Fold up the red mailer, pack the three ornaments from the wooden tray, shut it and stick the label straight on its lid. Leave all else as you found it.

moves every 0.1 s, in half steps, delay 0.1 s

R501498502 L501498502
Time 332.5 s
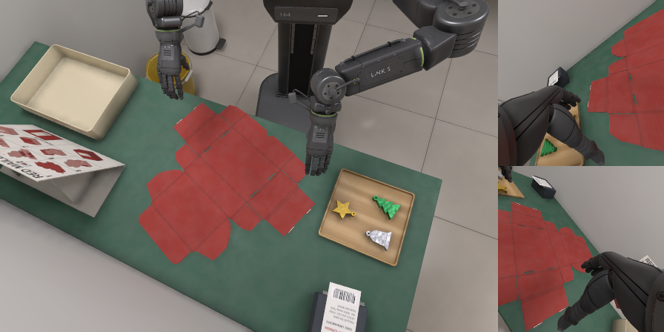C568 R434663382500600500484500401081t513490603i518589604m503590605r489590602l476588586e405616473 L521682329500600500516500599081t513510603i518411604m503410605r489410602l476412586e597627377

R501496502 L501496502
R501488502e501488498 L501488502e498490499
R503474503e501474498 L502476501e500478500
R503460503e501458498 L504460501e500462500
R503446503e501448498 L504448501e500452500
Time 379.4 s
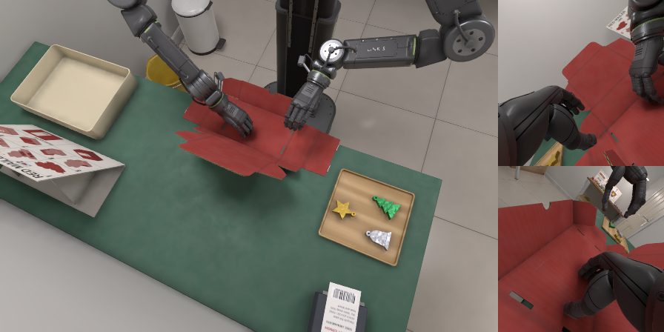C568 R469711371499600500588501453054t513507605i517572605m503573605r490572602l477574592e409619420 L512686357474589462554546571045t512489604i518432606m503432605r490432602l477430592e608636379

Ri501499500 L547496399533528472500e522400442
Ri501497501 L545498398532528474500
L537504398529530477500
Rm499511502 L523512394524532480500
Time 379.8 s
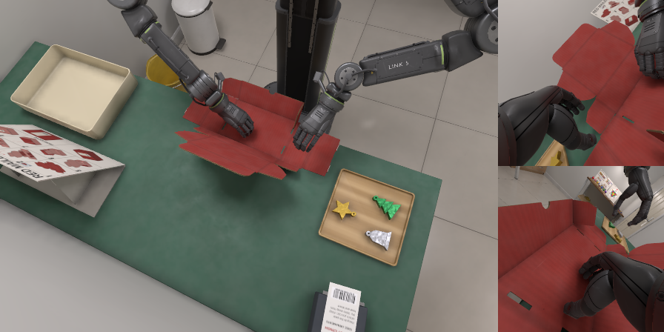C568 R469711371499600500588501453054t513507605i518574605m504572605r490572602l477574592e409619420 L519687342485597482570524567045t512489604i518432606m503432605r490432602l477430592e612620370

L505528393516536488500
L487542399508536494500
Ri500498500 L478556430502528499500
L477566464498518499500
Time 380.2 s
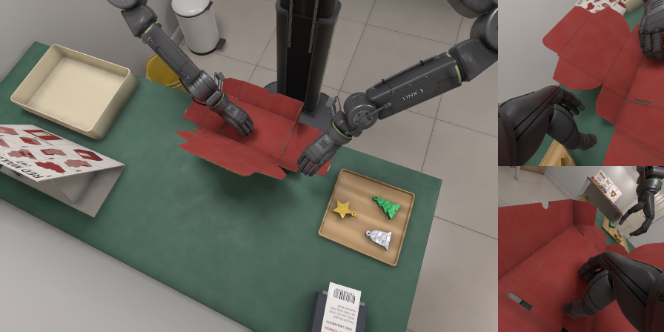C568 R469711371499600500588501453054t513507605i518573605m504572605r490572602l477574592e409619420 L521691327491599495584510554045t512489604i518432606m503432605r490432602l477430592e606613361

L480566497498510501500
Rm499511502 L486558519498508501500
L494536536497506503500
Ri500497500 L501516548497506503500
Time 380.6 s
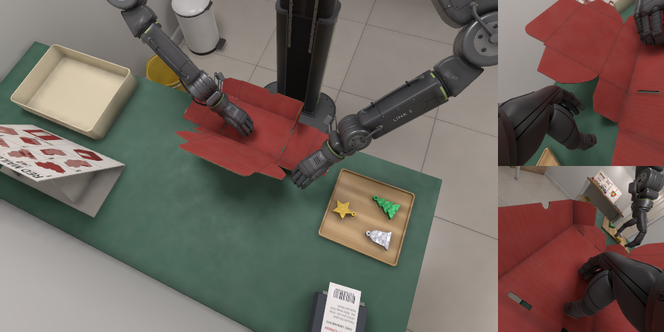C568 R469711371499600500588501453054t513507605i518573605m504572605r490572602l477574592e409619420 L518701323491599495588511546045t512489604i518432606m503432605r490432602l477430592e599617358

L509502557496506505500
Rm499511502 L512494560498504506500
Ri500497500 L514492560498502506500
L510492561498500506500
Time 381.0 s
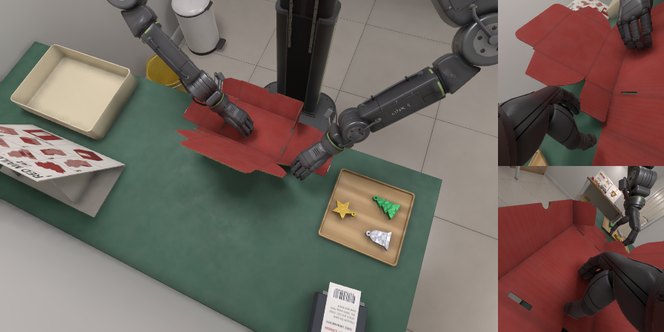C568 R469711371499600500588501453053t513507605i518573605m504572605r490572602l477574592e409619420 L519703330488599494589514543045t512489604i517431606m503432605r490432602l477430592e603621362

L502488561496498507500
Ri500497500m499511502 L490484557496494507500
L475482551496488507500i501500499
L464482546496480507500
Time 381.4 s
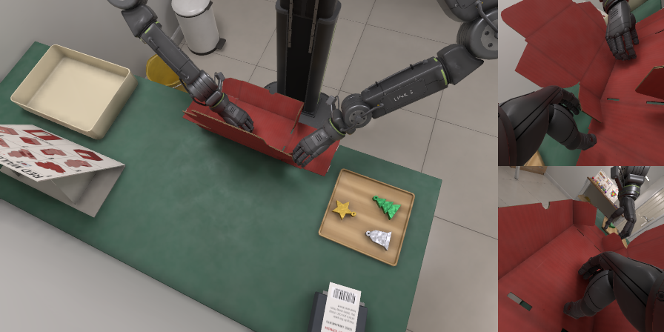C568 R470711371499600500588501453053t513507605i518572605m503572605r490572602l477574592e409619420 L519701340485599492588517544044t512489604i517433606m503432605r490432602l477430592e609624369

L456484540496474507500e489550532
Rm499512502 L452486532496470507500i501499500
L446488522496468505500
L442492515496466505500
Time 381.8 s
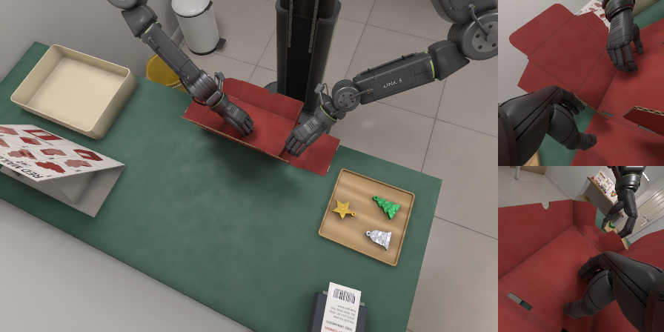C568 R470711371499600500588501453053t513507605i518571605m503572605r490572602l477574592e409619420 L513698346483598488581521554044t512489604i518433605m503432605r490432602l477430592e608631375

L440500508497466503500
Ri500499500 L439506504498466501500
L440510500498468501500i500499501
L442516498498472499500
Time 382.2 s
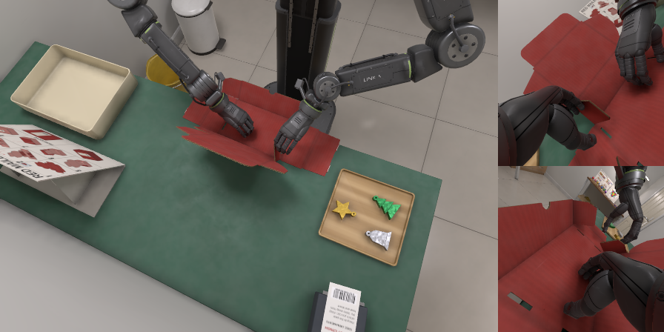C568 R469711371499600500588501453053t513507605i517571605m503572605r490572602l477574592e409619420 L504698348483597484570524568044t512489604i518433605m503432605r490432602l477430592e601641378

Ri500499501 L452518495498480499500
L460522493500486500500
L469524491500492500500
L474524491500494500500
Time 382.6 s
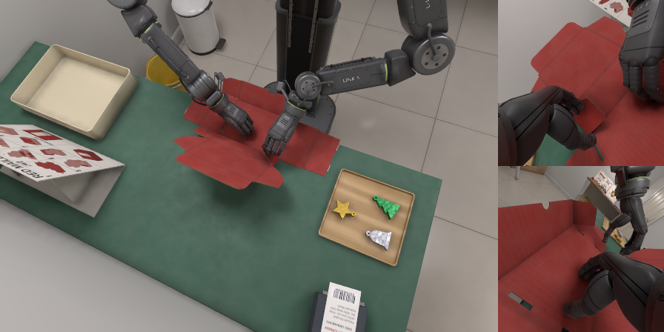C568 R469711371499600500588501453053t513507605i517572606m503573605r490572602l477574592e409619420 L496700347485597481560524576045t512489604i518432606m503432605r490432602l477430592e591649381

L476522489
L480518490
Ri501499500 L486512492500498500500
L495506496
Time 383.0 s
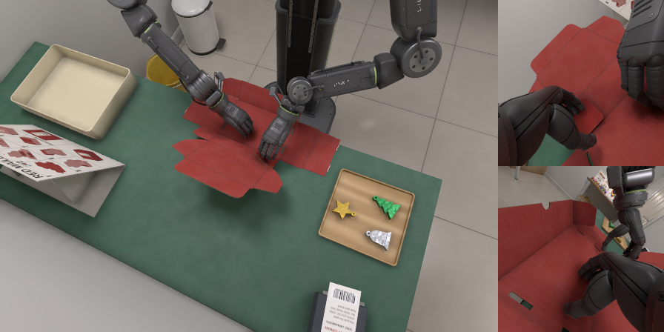C568 R469711371499600500588501453053t513507605i517572606m503573605r490572602l477574592e409619420 L492704346486597481558524578045t512489604i518432606m503432605r490432602l477430592e586652382

L508494502
Rm499511502 L520482510i500500499
Ri500499500 L531472515i500500499
Ri500499499m499510502 L539468517e542478497
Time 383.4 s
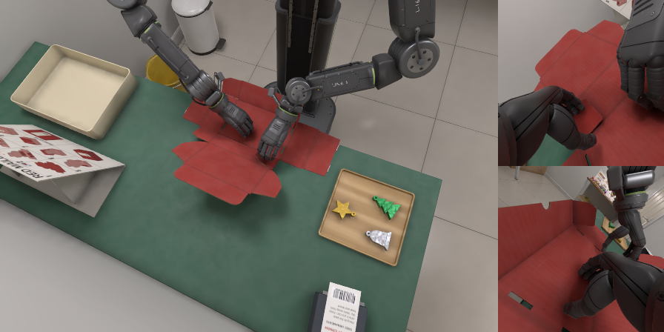C568 R469711371499600500588501453053t513507605i518572606m503573605r490572602l477574592e409619420 L492704346486597481558524578045t512489604i518432606m503432605r490432602l477430592e586652382

L546466513500502500500i500499500
L552468508500504500500
Ri500501500 L556464509500508500500
L556460514500510500500
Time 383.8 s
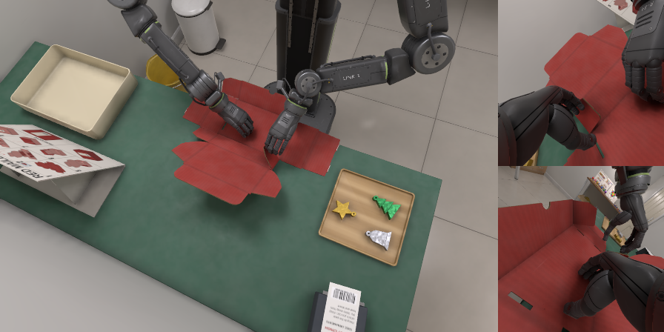C568 R469711371499600500588501453053t513507605i518571605m503573605r490572602l477574592e409619420 L499698348486597480558524578045t512489604i518432605m503432605r490432602l477430592e593648382

L558448524502512499500
L557442533502512499500
L542452528
hold
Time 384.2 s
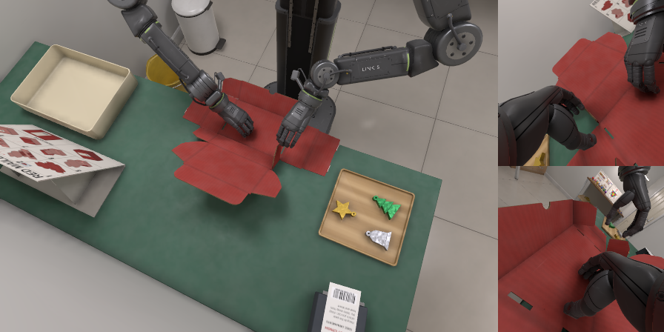C568 R469711371499600500588501453053t513507605i518572605m503572605r490572602l477574592e409619420 L508691351485597482563524574045t512489604i518432605m503432605r490432602l477430592e604640381

L510488507
Rm500510502
hold
hold
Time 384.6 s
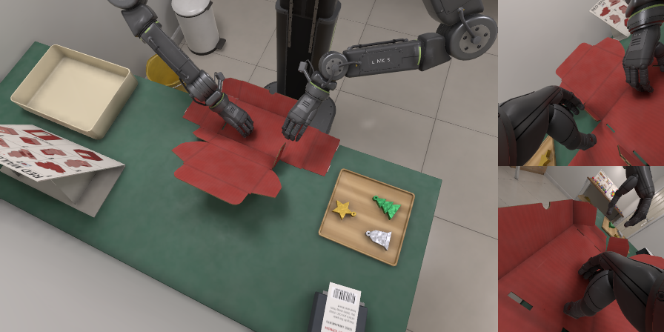C568 R469711371499600500588501453053t513507605i518572605m503572605r490572602l477574592e409619420 L511687353485597482564523573045t512489604i518432605m503432605r490432602l477430592e607637381

L508500502504514493500
L513498504511526484500
L517496505514536479500
L519496505517540476500
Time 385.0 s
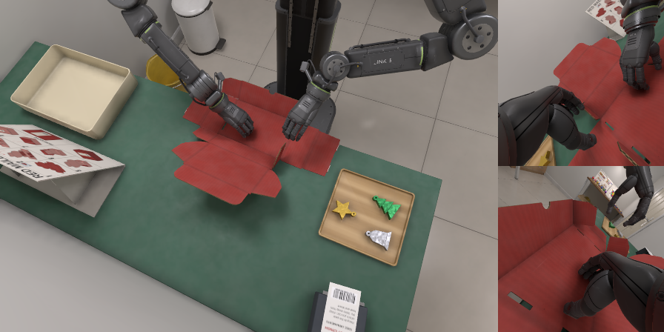C568 R469711371499600500588501453053t513507605i518572605m503572605r490572602l477574592e409619420 L512688353487598485569520570045t512489604i518432605m503432605r490432602l477430592e608635379

Ri500501501 L521496506517542476500
L522496504517542476500
L521496506517542476500
Rm499510502 L522496504517542476500
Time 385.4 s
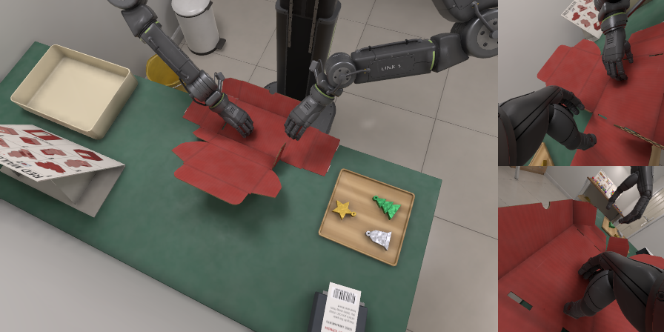C568 R469711371499600500588501453053t513507605i518572605m503572605r490572602l477574592e409619420 L515687355498600495584504554045t512489604i518432605m503432605r490432602l477430592e609628373

L526498505515544477500
Ri500501500 L532500505514546481500
L545506504509548484500
L555512503505550489500
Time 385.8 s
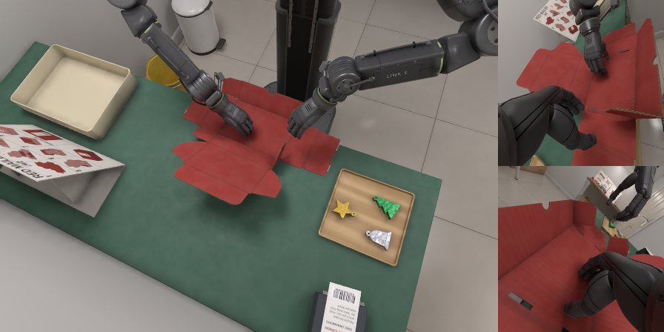C568 R469711371499600500588501453053t513507605i517572606m503573605r490572602l477574592e409619420 L519687356511599502594489532045t512489604i518432605m503432605r490432602l477430592e609622368

L563516503504550493500
Rm499509502 L566518502502548499500
L566520502501536513500
L567526504502524530500
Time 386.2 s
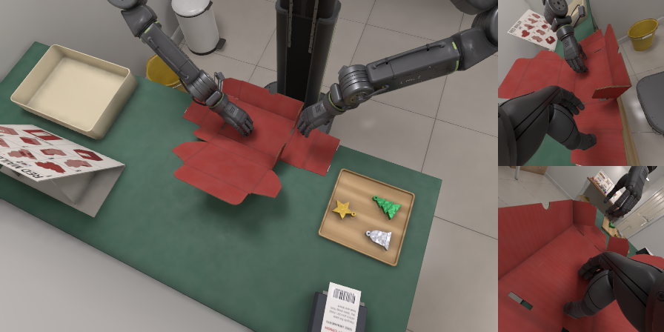C568 R469711371499600500588501453053t513507605i517572606m503572605r490572602l477574592e409619420 L529689356516599501599484506045t512489604i518432605m503432605r490432602l477430592e613616368

L567528504503514542500
L568530502502508546500
Rm500509502 L565534499501504548500i500501500
Ri501502499 L559538498499502548500
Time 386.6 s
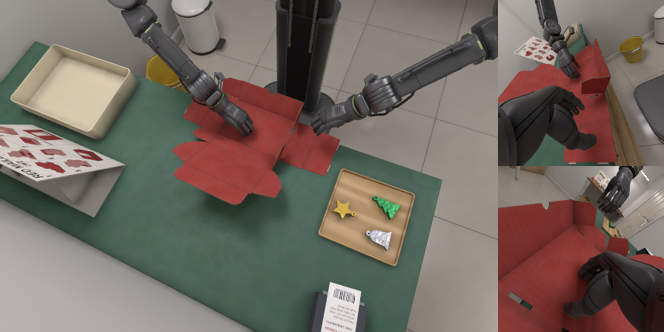C568 R469711371499600500588501453053t513507605i517572606m503572605r490572602l477574592e409619420 L538693358497600502600503493045t512489604i518432605m503432605r490432602l477430592e620609373

L551544498499500549500
L544546500498498551500e512560560
Ri500500501 L537548500501498550500e503576563
L532548503500496546500e495586563
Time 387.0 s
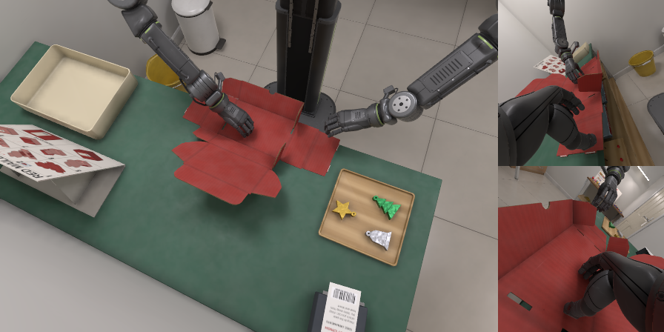C568 R470711371499600500588501453053t513507605i518573605m503572605r490572602l477574592e409619420 L546700358472596504596528492044t512489604i518433605m503432605r490432602l477430592e624613380

Ri499499500 L524548503499498535500e485578552
Ri499498500 L513548504498498520500e482568541
L503546503e479558531
L498544501e476552527
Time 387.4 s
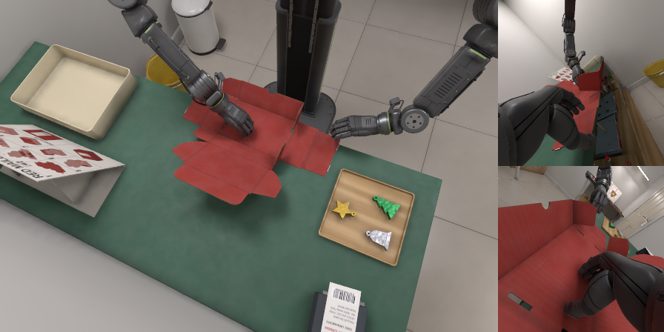C568 R470711371499600500588501453053t513507605i518573605m503572605r490572602l477574592e409619420 L550707358452588503588548493044t512489604i518433605m503432605r490432602l477430592e622625389

Rm500511502 L488532499e478542519
Ri500498500 L478520496e480532511
L471508492e484524504
L468500489e485520500
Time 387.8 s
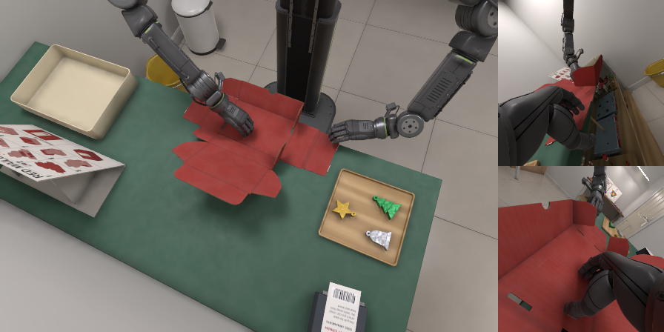C568 R470711371499600500588501453053t513507605i518573605m503572605r490572602l477574592e409619420 L549713358451587504587549493044t512489604i518433605m503432605r490432602l477430592e619633392

L473498492
Ri500497500
hold
hold
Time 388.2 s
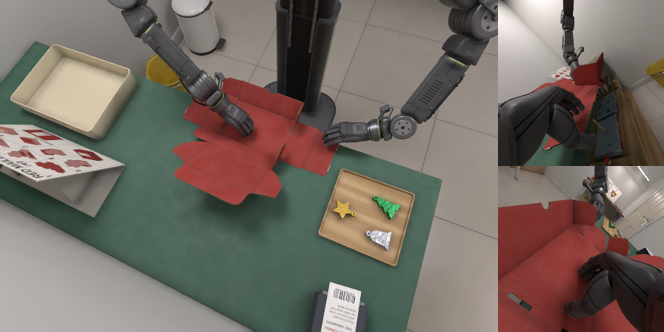C568 R470711371499600500588501453053t513507605i518573605m503572605r490572602l477574592e409619420 L544713356452588503587548493044t512489604i518433605m503432605r490432602l477430592e617635392

Rm499511502
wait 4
Rm499512502 L498500501
hold
hold
hold
